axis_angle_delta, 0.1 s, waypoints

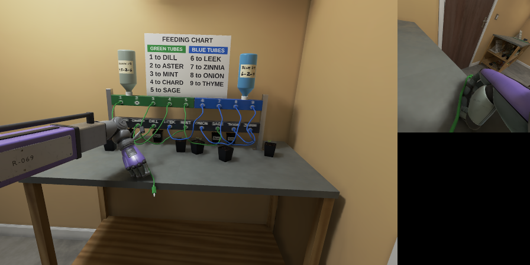R 629 -63 -3, 30 -22 -93, -60 -80 0, 0, tips 18 37 104, 19 58 104, 6 37 87, -9 31 79, -18 32 70. Base. Camera 27 -548 402, 88 39 -28, 42 -91 3

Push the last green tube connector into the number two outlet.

position: 1.7 -3.1 0.0; rotation: -0.04 -0.03 1.00 8.7; thumb: 0.0 0.0 -0.1; index: 0.0 0.0 0.0; middle: 0.1 0.0 0.0; ring: 0.0 0.0 0.0; little: 0.1 0.0 0.0
base: 0.0 0.0 0.0
